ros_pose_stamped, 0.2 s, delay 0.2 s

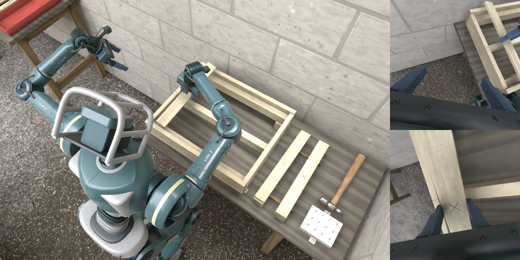R 513 98 176, 5 28 -96, 2 -96 -28, 46. L 420 390 303, 51 -28 -81, -49 -87 -1, 110. Base. Camera -117 -489 1287, 38 34 -86, 61 -79 -5
right_pose: {position: {x: 0.5131, y: 0.0982, z: 0.1764}, orientation: {x: -0.990, y: -0.007, z: -0.025, w: 0.142}}
right_gripper: {position: 0.0461}
left_pose: {position: {x: 0.4202, y: 0.3897, z: 0.3026}, orientation: {x: 0.921, y: -0.244, z: 0.296, w: 0.074}}
left_gripper: {position: 0.1100}
base: {forward: 0.0000, left: 0.0000, turn_left: 0.000}

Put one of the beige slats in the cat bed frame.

right_pose: {position: {x: 0.5157, y: 0.1107, z: 0.1658}, orientation: {x: -0.988, y: -0.007, z: -0.025, w: 0.152}}
right_gripper: {position: 0.0366}
left_pose: {position: {x: 0.4201, y: 0.3898, z: 0.3026}, orientation: {x: 0.921, y: -0.244, z: 0.295, w: 0.074}}
base: {forward: 0.0000, left: -0.0001, turn_left: 0.000}
